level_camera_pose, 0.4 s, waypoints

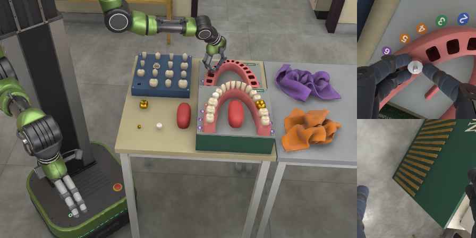R -289 940 610, 33 85 -41, 53 -53 -67, 126, tips 0 -75 146, 12 74 147, -12 74 147. L 169 1094 1410, 0 100 0, 91 0 42, 14, tips 0 16 145, 12 -16 147, -12 -14 146. Base. Camera 1153, 1 71 70, 100 -1 0
R428735402533585459553447433126t500500500i500500500m500500500 L542773602500600500591500542014t500500500i500500500m500500500 B500500500

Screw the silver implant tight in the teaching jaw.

R427735402533585459553447433126 L542772603500600500541500591027t500507499i500494500m500492500
